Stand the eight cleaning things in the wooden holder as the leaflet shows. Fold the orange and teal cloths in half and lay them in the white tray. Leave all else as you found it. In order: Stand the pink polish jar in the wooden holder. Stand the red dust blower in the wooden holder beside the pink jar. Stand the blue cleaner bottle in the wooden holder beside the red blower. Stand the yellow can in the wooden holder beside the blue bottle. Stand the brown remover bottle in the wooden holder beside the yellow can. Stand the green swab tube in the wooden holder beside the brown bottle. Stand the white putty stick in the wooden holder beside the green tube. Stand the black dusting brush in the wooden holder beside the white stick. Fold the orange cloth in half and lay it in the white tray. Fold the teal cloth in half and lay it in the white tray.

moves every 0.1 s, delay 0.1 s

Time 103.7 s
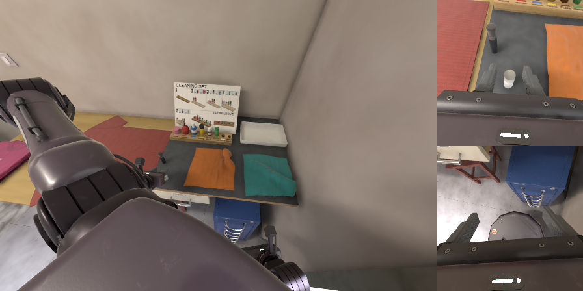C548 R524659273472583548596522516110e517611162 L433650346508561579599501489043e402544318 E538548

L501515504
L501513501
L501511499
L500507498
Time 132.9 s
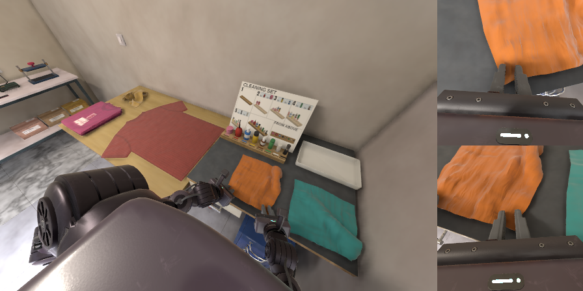C548 R550659305513561579599500484010e537622172 L514659325550575544567500425009e404605269 E538548

R500504499499500501497 L500504499499500501497
hold
R501504499499500500497 L500504499499500501497
hold
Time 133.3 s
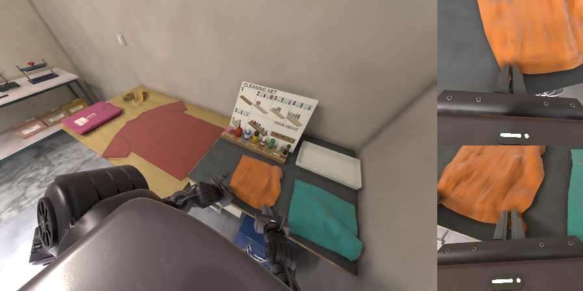C548 R550659305513560579599500484002e537622172 L515659325550575544567500425002e404605269 E538548

R501503499 L500503500
R501499499 L500499499
R501495499 L499495499500500501500
R501494499499500500504 L500494500500500501504
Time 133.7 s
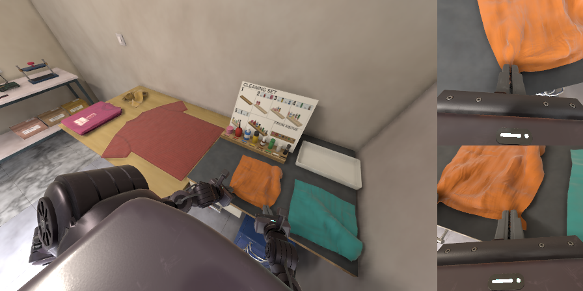C549 R549658304513561578599500484002e537622172 L514659324549575544567500425002e404604268 E538548

hold
hold
hold
R500500499500500500490
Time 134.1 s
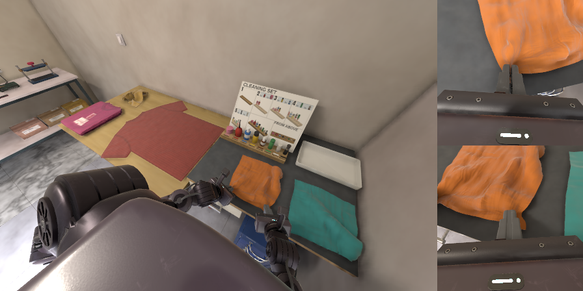C548 R550657304513562578599500484000e537622172 L514658325549576544567500426002e404605269 E538548

hold
hold
hold
R502492497500500500540
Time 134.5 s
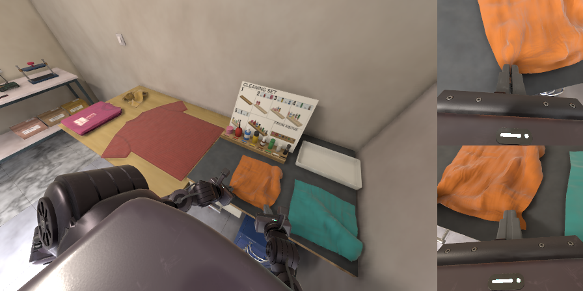C549 R550658304513562578599500484000e537622172 L514658325549576544567500425002e404605268 E538548

R505485496500500500540
R506483496500500500540
R505485496500500500540
R502491497500500500531
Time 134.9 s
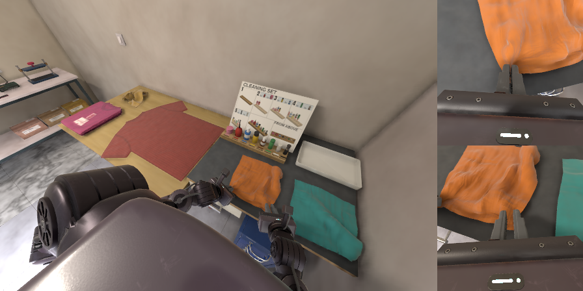C548 R552651303513562577599500484025e537622171 L514658325549576544567500425002e404605269 E538548

R500497498
hold
hold
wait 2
R496507505
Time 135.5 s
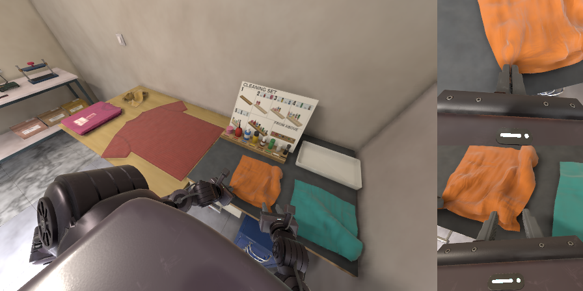C549 R552650303513562577599500484042e537622171 L514658325549576544567500425002e404605268 E538548

R492515510
R492517511
R493515508
R495512504
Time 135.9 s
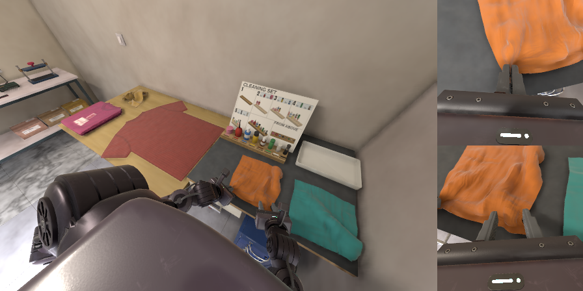C549 R549657307513562577599500484042e536623175 L514658325549576544567500425002e404605268 E538548

R498510500
hold
R500504498
hold
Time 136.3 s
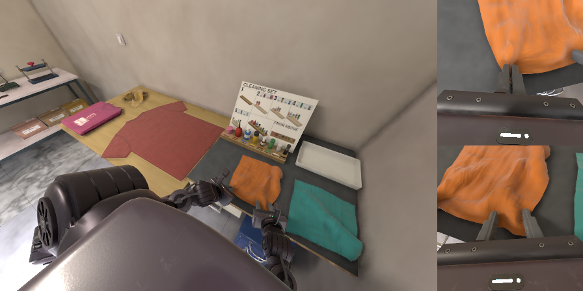C548 R548659309513561578599500484042e536623176 L514658325549576544567500425002e404605269 E538548

hold
R497504500
R494504501
R494504501
R495504501499499501494
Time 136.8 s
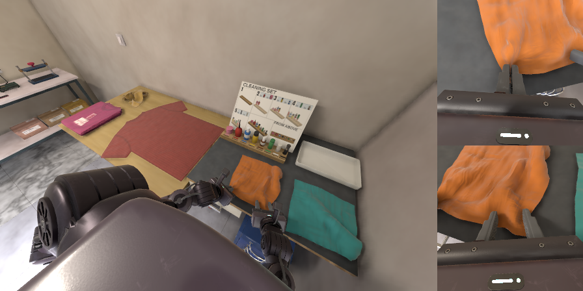C548 R547659309514561578599500483042e535624177 L514658325549576544567500425002e404605269 E538548

hold
hold
hold
R498504500499500500494
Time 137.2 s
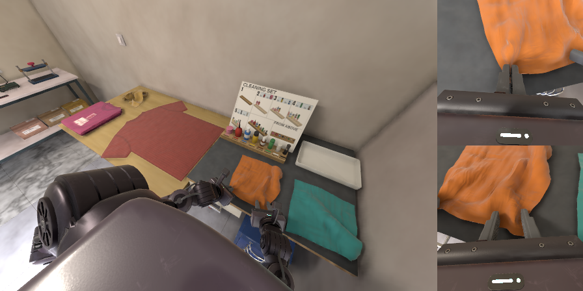C548 R547659309513561578599500484036e536624177 L514658325549576544567500425002e404605269 E538548

hold
R498504499499499501494
hold
R499504499499500500494
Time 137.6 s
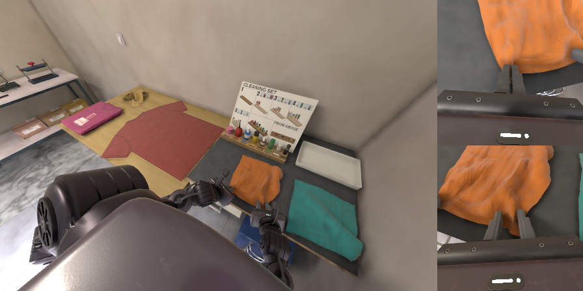C548 R547659309513561578599500484025e536624177 L514658325549576544567500425002e404605269 E538548

hold
R499504499499500500494
hold
R500504499499499501495
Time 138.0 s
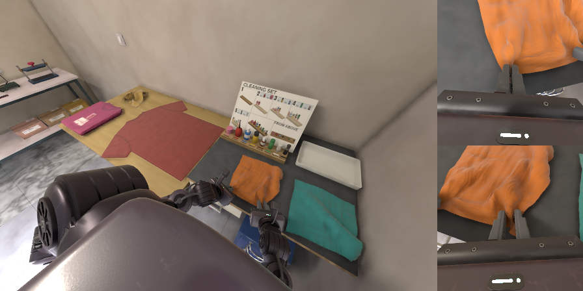C548 R546659309514561578599499483015e535624177 L514658325549576544567500425002e404605269 E538548

hold
R501504498499500500497
hold
R501504498499500500497
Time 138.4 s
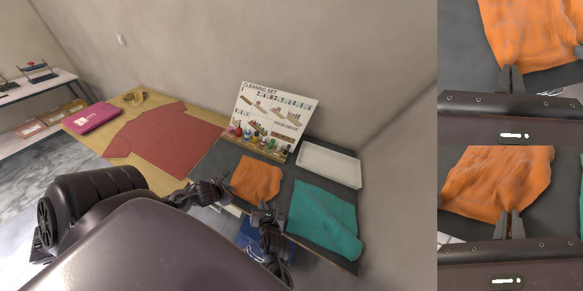C548 R546659309513561578599500484006e536624177 L514658325549576544567500425002e404605269 E538548

hold
hold
R502499498
R502495498
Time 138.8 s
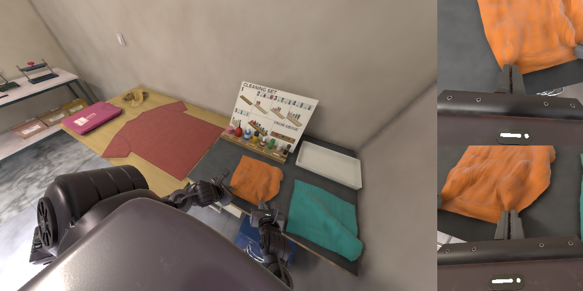C548 R546659309512561578599500484003e536624177 L514658325549576544567500425002e404605269 E538548

R501494498499500500504
R501497498
hold
hold
hold
